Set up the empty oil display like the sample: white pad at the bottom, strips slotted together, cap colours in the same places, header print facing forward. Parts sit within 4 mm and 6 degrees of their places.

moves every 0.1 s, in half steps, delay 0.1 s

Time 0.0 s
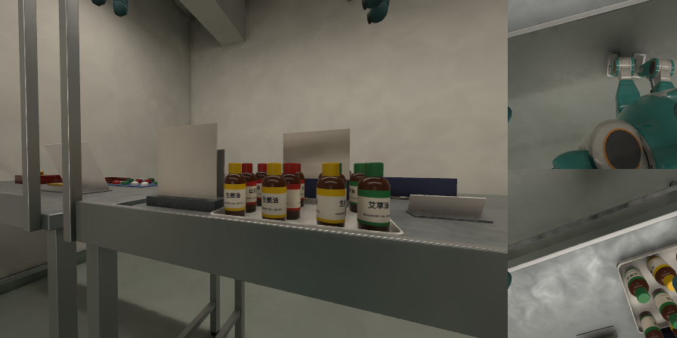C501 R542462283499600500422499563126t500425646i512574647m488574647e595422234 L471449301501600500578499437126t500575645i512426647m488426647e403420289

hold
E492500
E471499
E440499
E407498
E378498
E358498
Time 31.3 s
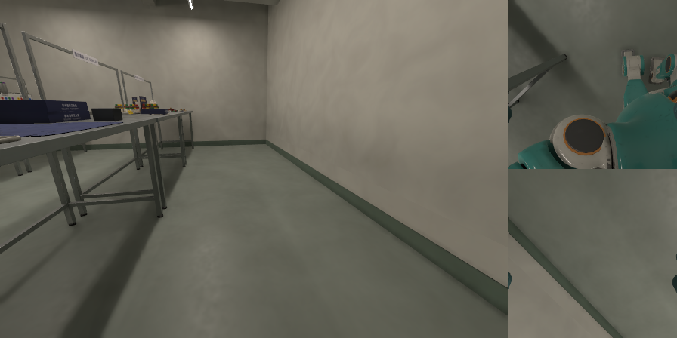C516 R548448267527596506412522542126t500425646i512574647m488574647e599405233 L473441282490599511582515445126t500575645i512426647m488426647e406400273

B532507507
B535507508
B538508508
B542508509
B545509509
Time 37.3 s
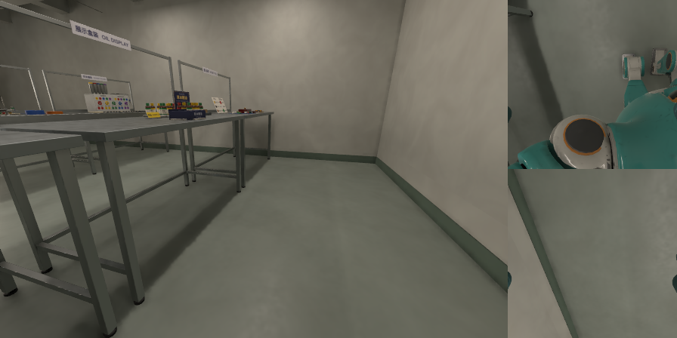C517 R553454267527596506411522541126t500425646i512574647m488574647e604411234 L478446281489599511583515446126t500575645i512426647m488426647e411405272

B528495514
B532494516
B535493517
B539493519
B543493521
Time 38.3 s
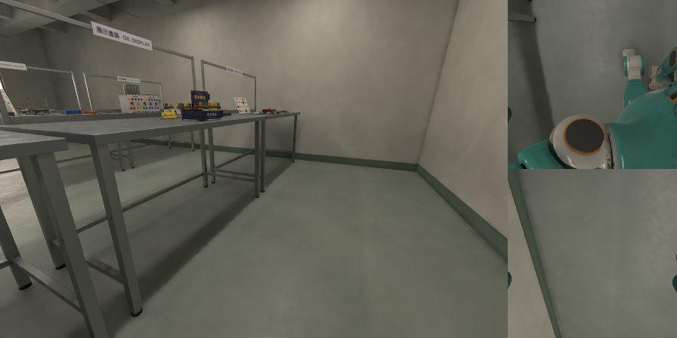C517 R544451271527596506411522540126t500425646i512574647m488574647e594408236 L469443285489599511583515447126t500575645i512426647m488426647e401402275

B561490530
B563489531
B565489533
B568488534
B570488534
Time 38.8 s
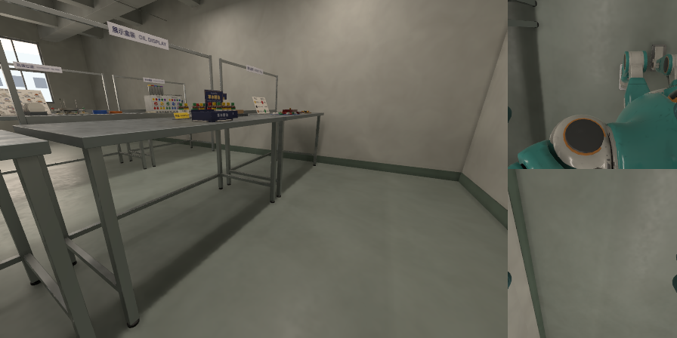C517 R550451271527596507410522539126t500425646i512574647m488574647e600408236 L475443283489599511584515448126t500575645i512426647m488426647e407402271

B571488535
B572488536
B573488536
B574488537
B575487537
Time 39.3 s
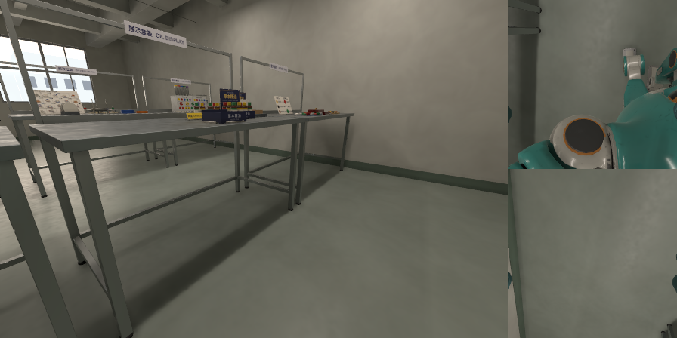C517 R551451270527596506411522540126t500425646i512574647m488574647e601408235 L476444283489599511584515447126t500575645i512426647m488426647e408403272

B576487537
B576487537
B576488538
B576488538
B575488537
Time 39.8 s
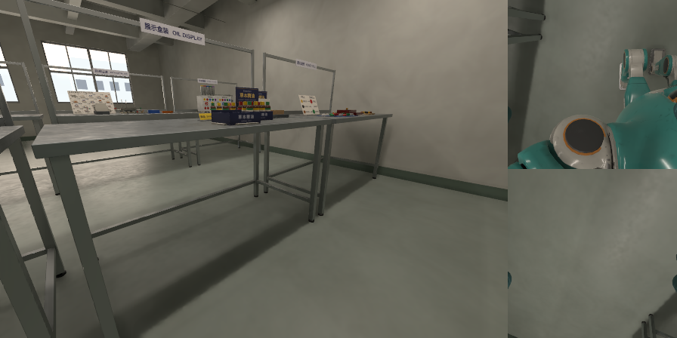C517 R550454270527596506411522539126t500425646i512574647m488574647e600411234 L475446283489599511584515447126t500575645i512426647m488426647e406405272

B574487537
B573487536
B572488536
B571488535
B569488534
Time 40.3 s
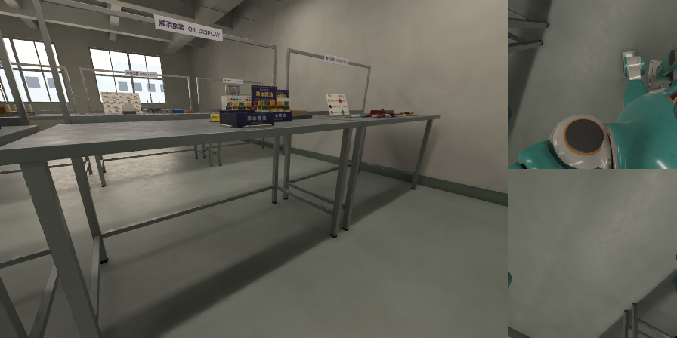C517 R549451271527596506411522539126t500425646i512574647m488574647e599408236 L474443284489599511584515448126t500575645i512426647m488426647e406402273

B567489533
B565489532
B563489531
B560489530
B557490529
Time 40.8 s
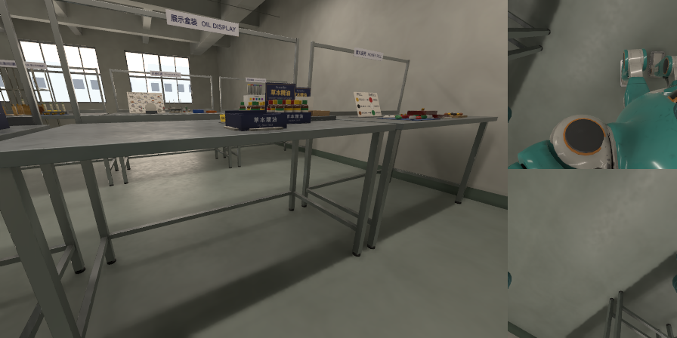C517 R552452269527596506411522540126t500425646i512574647m488574647e602409234 L477445283489599511583515447126t500575645i512426647m488426647e409404273

B554491527
B552491525
B549491524
B545492523
B541492521
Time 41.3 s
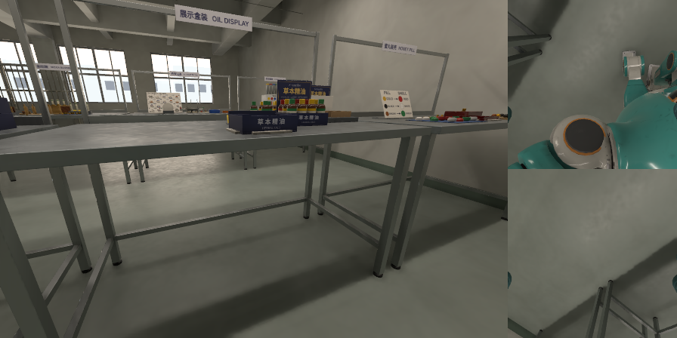C517 R549450268527596506411522540126t500425646i512574647m488574647e599407234 L474442282489599511583515446126t500575645i512426647m488426647e406401272

B538493519
B534494517
B530494515
B527495513
B523496511
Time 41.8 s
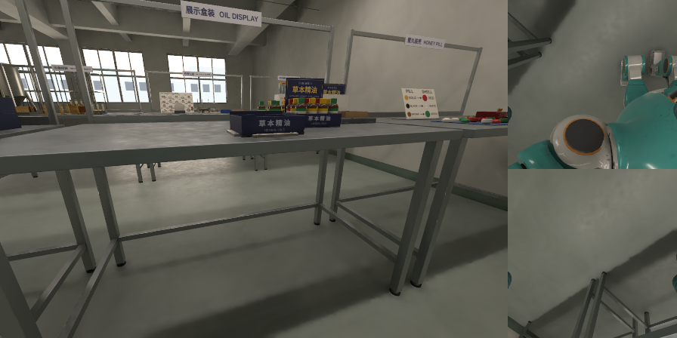C518 R547452267527596506412522541126t500425646i512574647m488574647e598409233 L473445281489599511583515446126t500575645i512426647m488426647e405404272

B519496509
B514497507
B510498505
B506499503
hold
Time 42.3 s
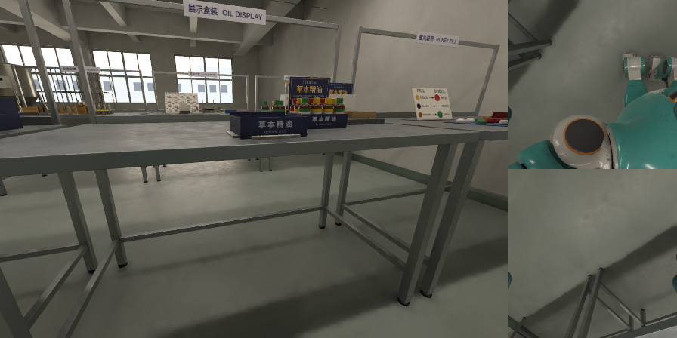C518 R546453267527596506412522541126t500425646i512574647m488574647e597410235 L471445281489599511583515446126t500575645i512426647m488426647e404404273

hold
hold
R500498500 L500498500
R500490500e502504514 L500490500e500492502
R498476498e504502524 L500478498e498478500
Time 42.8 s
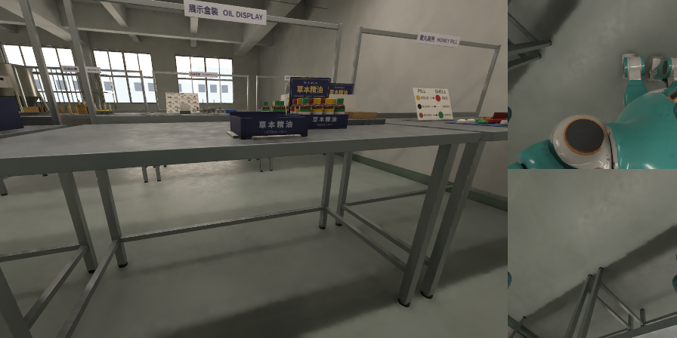C518 R548452267527596506412522541126t500425646i512574647m488574647e600410235 L473445282489599511583515446126t500575645i512426647m488426647e407404274

R498464498502500500500e502490522 L498464498502500500500e496464496
R498452498e498478516 L498452498e498456494
R498442498e494470510 L498444496e500452490
R500448498e494464502 L500448498500500498500e498452488
R500456498e496458494 L500456498e496452486
